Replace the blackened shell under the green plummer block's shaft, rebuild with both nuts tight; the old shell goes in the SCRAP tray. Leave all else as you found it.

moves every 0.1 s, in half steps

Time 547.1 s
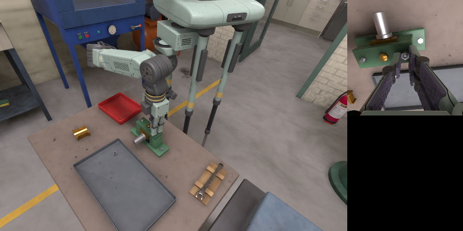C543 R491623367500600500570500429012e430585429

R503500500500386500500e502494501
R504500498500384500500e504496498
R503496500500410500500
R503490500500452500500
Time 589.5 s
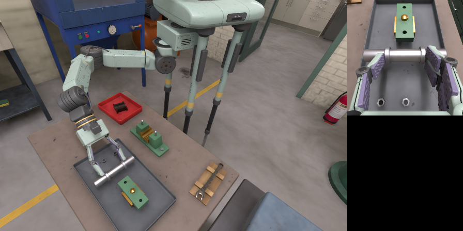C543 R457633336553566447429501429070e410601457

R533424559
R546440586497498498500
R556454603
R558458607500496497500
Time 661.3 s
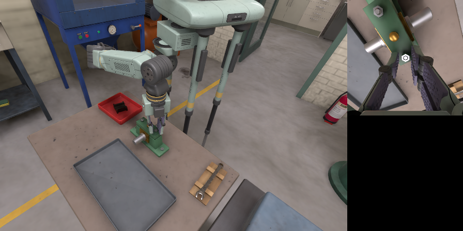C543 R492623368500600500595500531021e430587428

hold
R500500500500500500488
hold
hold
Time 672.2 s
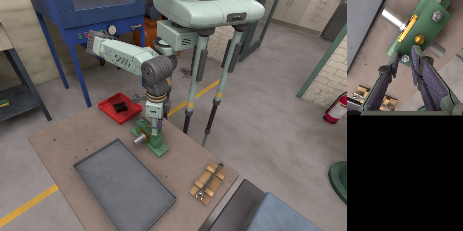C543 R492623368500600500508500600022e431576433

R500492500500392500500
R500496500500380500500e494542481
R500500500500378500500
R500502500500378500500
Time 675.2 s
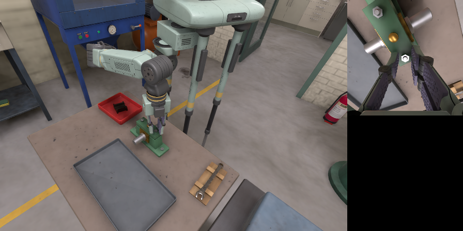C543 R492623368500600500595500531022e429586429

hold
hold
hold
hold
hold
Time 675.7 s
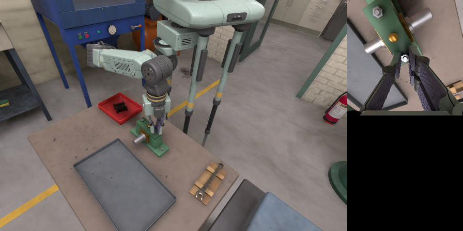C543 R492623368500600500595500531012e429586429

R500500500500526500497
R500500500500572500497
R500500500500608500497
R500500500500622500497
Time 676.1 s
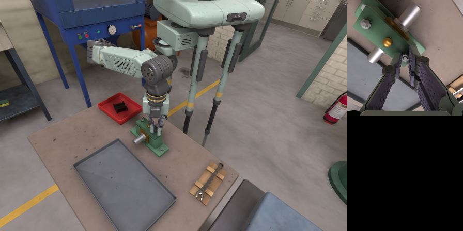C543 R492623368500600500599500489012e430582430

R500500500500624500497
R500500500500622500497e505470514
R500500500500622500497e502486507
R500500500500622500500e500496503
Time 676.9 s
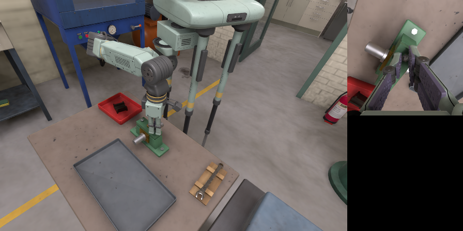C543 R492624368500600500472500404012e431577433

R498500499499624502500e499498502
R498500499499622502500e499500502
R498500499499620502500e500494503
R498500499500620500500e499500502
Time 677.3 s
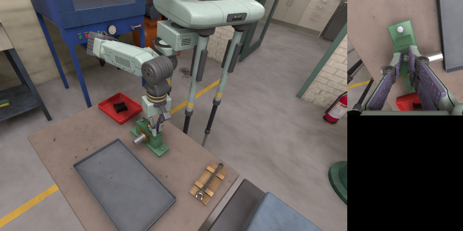C543 R492624368500600500408500461012e431577433

R498500499498622499500e500496503
R498500499500622500500e499502502
R498500499500624500500e500496503
R498500499500622500500e498508496
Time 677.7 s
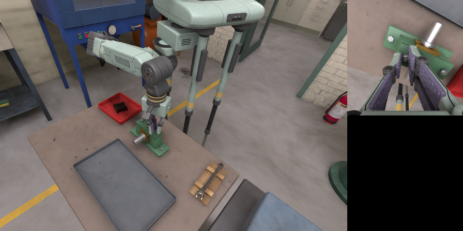C543 R492624368500600500410500544012e431577433

R499500502499624502500e499498502
R499500502499624502500e498504499
R499500502500622500500
R500500500500622500500e502496501
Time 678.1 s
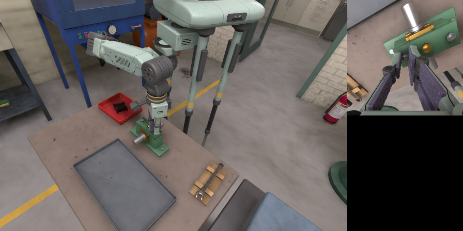C543 R492624368500600499476501597012e431576433

R500500500500598500500e500504497
R500500500500550500500
hold
hold
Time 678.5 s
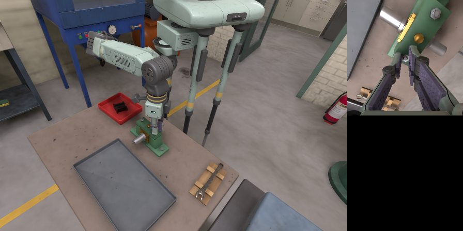C543 R492624368500600499521501598012e431577433

hold
R500500500500500500510
hold
hold
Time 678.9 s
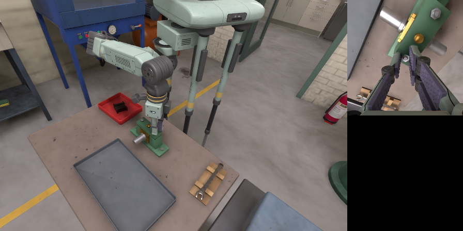C543 R492624368500600499521501598018e431576433

hold
R500498500500474500500
R500494500500430500500
R500494500500398500500
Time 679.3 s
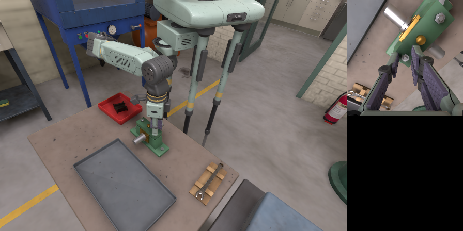C543 R492623368500600499500501600022e430578432

R500496500500384500500e496538482
R500498500502384501500
R500500500502386501500e500518490
R500500500500384500500e500506497
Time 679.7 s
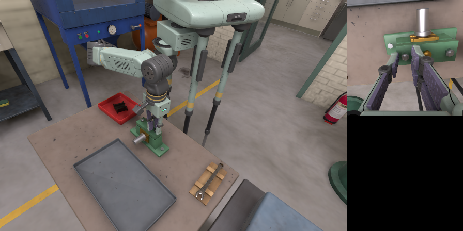C543 R492623368500600500427500568022e430584429

R500500500500382500500e500500500
R500500500500382500500e500500500
R500500500500382500500
R500500500500384500500e500494503
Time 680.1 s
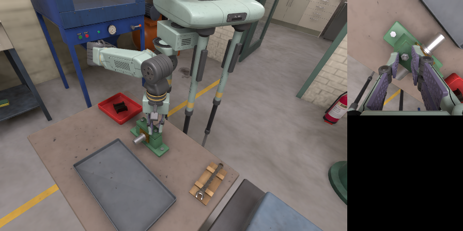C543 R492622368500600500400500491022e430585429

R500502500500382500500
R500500500500386500500e500494503
R500500500500384500500e500500500
R500500500500384500500e499498502
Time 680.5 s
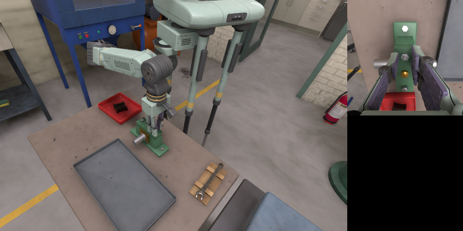C543 R492623368500600500431500427022e430584429

R500500500500382500500e500500500
R500500500500382500500
R500500500500382500500e500496503
R500502500500384500500
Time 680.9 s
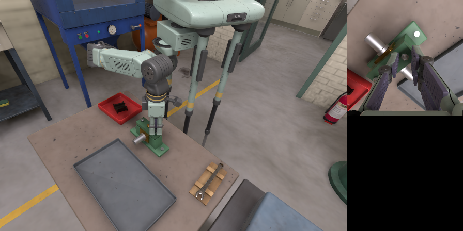C543 R492623368500600500518500402022e430585429

R500506500499384502500e498498503
R500508500500410500500e499492504
R500504500500454500500
R500500500
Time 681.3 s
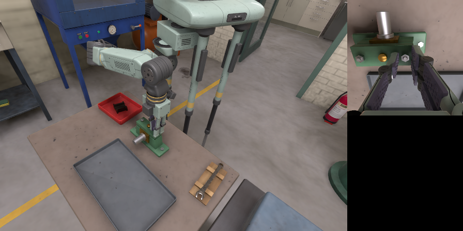C543 R492624368500600500572500431022e430584430

hold
hold
R500500500500500500488
hold
hold
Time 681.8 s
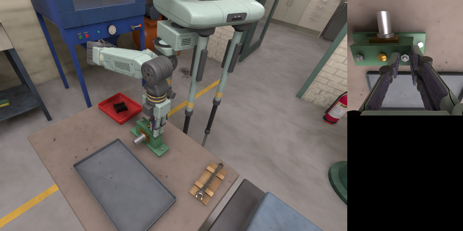C543 R492624368500600500572500431017e430584430

hold
R500500500500500500496
hold
R500500500500500500496
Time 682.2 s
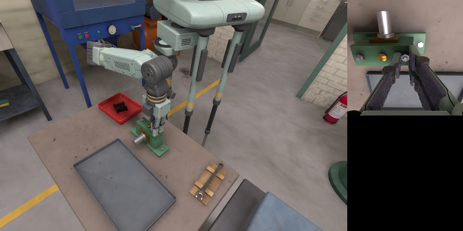C543 R492624368500600500572500431012e430584430

R500500500500500500504
R500500500500526500500
R500500500500570500500
R500500500500602500500
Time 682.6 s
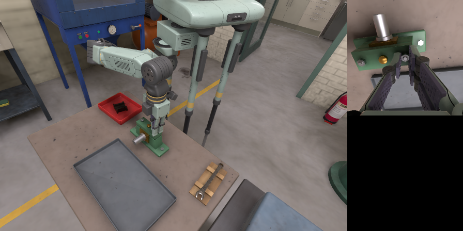C543 R492624368500600500556500417012e430582431

R500500500500614500500
R500500500500618500500e506470512
R500500500500620500500e502490504
R500500500500618500500
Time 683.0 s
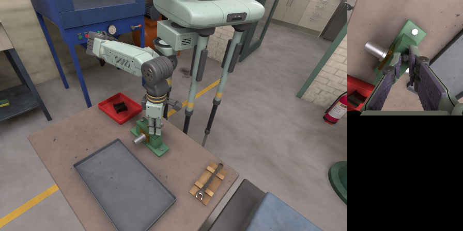C543 R492624368500600500476500403012e431577433

R500500500500616500500e500500500
R498500499500618500500e500496503
R498500499500618500500e498506499
R498500499500616500500e500496503
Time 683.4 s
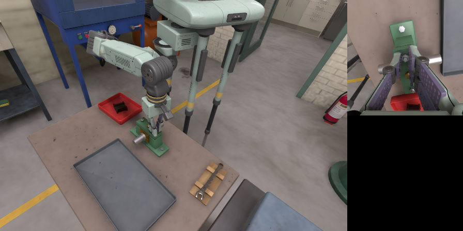C543 R492624368500600500412500452011e431576433

R498500499500618500500e498504499
R498500499499616502500e499498502
R498500499499618502500e498504499
R498500499500618500500e500496503
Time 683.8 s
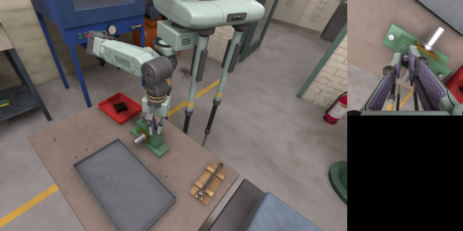C543 R492624368500600500403500522011e431577433

R498500499500618500500e498504499
R498500499500618500500e502496501
R500500500500618500500e500504497
R499500502500616500500e500494503
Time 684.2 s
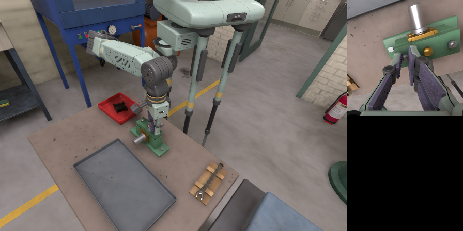C543 R492624368500600500461500592011e431577433

R499500502500618500500e500500500
R500500500500592500500e500502500
R500500500500546500500
hold
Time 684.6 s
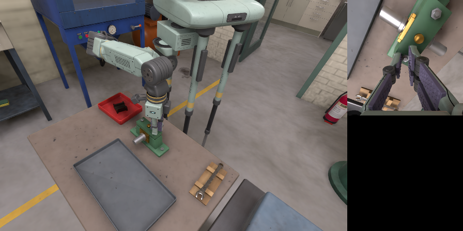C543 R492624368500600500522500598011e431577433

hold
hold
R500500500500500500510
hold
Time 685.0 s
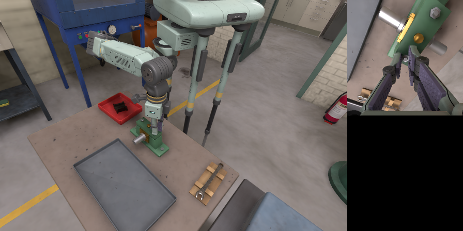C543 R492624368500600500523500597012e431576433

hold
hold
hold
hold
R504478498500492500500
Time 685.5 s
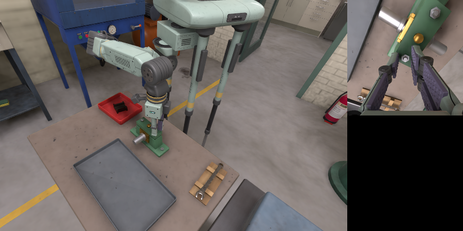C543 R492624368500600500523500597021e431576433

R509460494500480500520
R522464487500452500500
R533484479500428500500
R538500476502414501500e524532453
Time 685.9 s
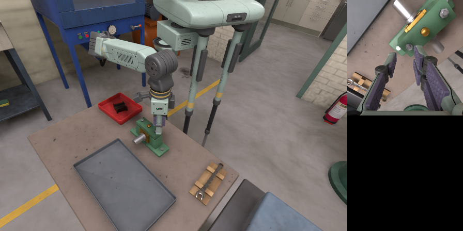C543 R496618365500600500491500600034e435576429

R538508476500416500500
R538510476500416500500
R538510476499414502500
R539512477500412500500
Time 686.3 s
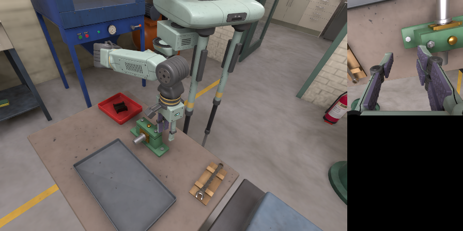C543 R503619361500600500442500582041e440582420

R539512477498412499500
R538510476500414500500
R538510476500414500500e534496478
R541510475500412500500
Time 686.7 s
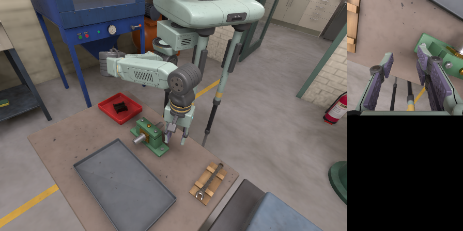C543 R512622355500600501403500525041e447585413

R538510476498412499500
R538510476498412499500
R538510476498414499500
R539510477500414500500e539498481
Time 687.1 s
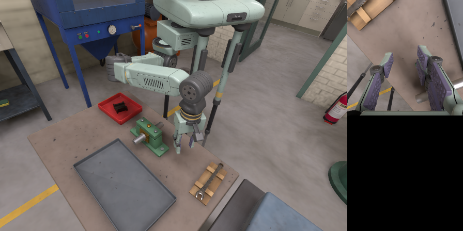C543 R520624350500600500407500464041e455587408

R539510477500412500500e539492484
R538510476498412499500
R539510474498414499500
R539512474500412500500
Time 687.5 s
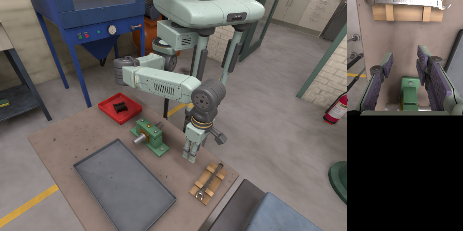C543 R528626345500600500445501416041e463588404

R538510476499414502500
R537510477498414499500
R538510476498412499500
R538510476500412500500
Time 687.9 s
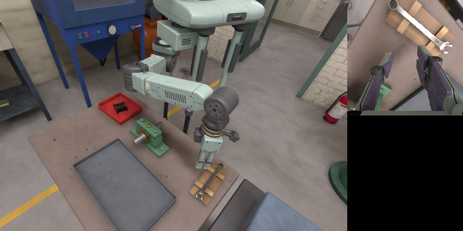C543 R535628340500600500503500400041e472590400

R541510475499412502500
R539510477498414499500
R537510477498416499500
R530508480500430500500
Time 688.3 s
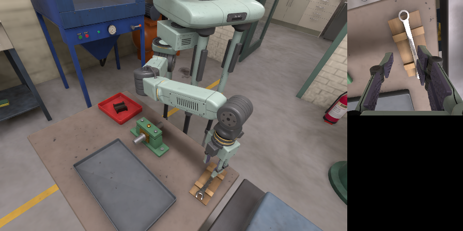C543 R543630335500600500561500421041e483592398

R523506485500448500500
R513504492500472500500
hold
hold
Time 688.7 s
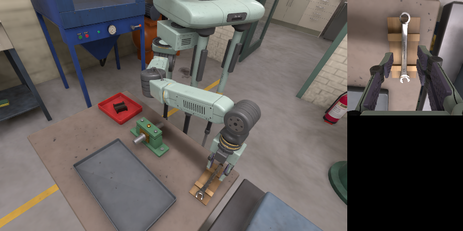C543 R547631333500600501578500438041e488592397

hold
R494518495498500499492
R488538489
R486548485
R491544488
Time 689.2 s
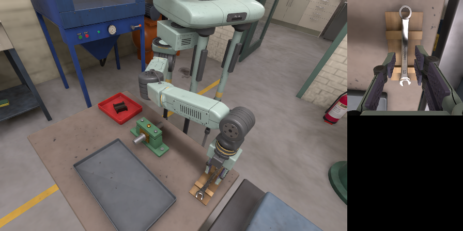C543 R545637331500600500578500438033e485595397

R496538495
R498532499
R500520500
R500508500499500502500
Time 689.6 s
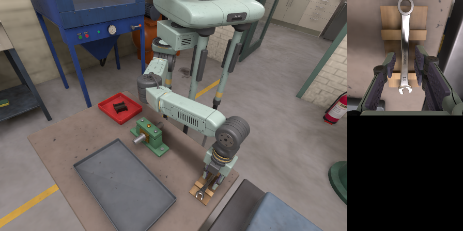C543 R544644330500600500578500438033e484599396

hold
hold
hold
R500500500500500500466
hold
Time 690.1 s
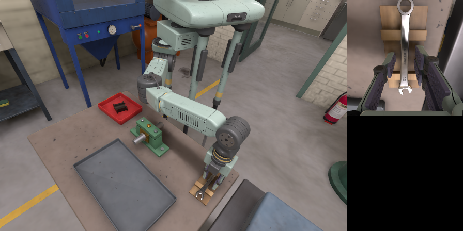C543 R544644330500600499578500438033e484599396

hold
hold
hold
hold
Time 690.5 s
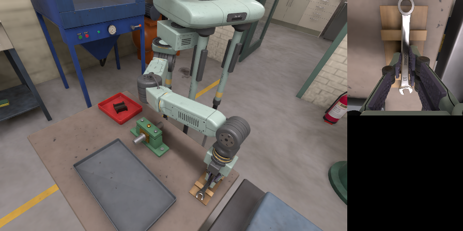C543 R544644330500600499578500438013e484599396

hold
hold
hold
hold
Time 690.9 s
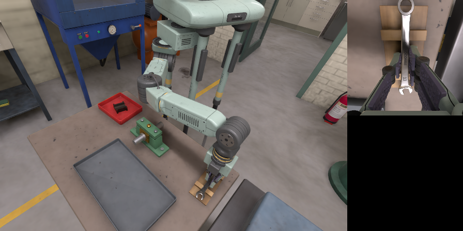C543 R544644330500600499578500438013e484599396

R499476502500502500500
R492454504500508500500
R471442513498532499500
R446452522500558500500
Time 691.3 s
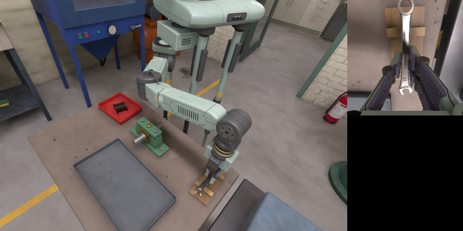C543 R542637332500600499572499430012e482595397

R430462528501574498500
R423468530501582498500
R421474533501586498500e419472532
R421476533501586498500e426462537
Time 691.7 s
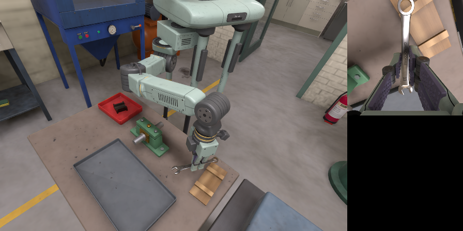C543 R527630338500600499524499403012e466590402

R418474534503588500500e428466541
R419474532503588500500
R422476532500586500500
R422476532500586500500
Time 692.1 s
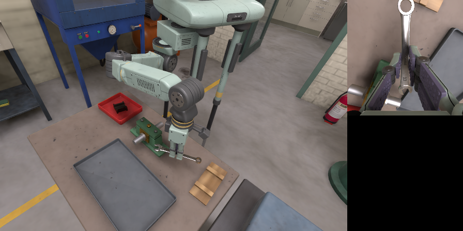C543 R510625345500600499462499408012e451584411

R423474533501584498500
R419472532503586500500e447482548
R422476532502586501500e451488546
R422476532502586501500
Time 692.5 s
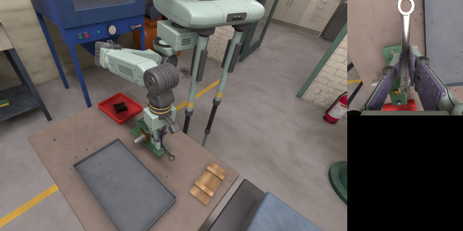C543 R494620352500600499416500446012e440580421

R422480532500586500500
R427490531501580498500
R450512520501556498500
R476528509500528500500
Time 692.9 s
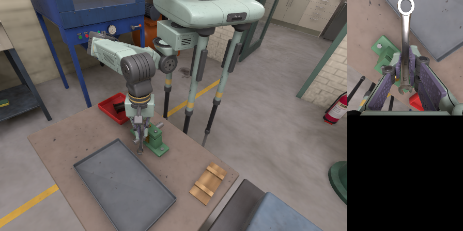C543 R480618358501600499400501497012e432576432

R493524502
hold
hold
hold
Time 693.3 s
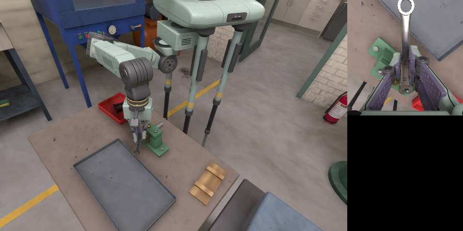C543 R479621358500600499400500501012e430577433

R500508500502500501500
R499516502
R499520502
R498516503
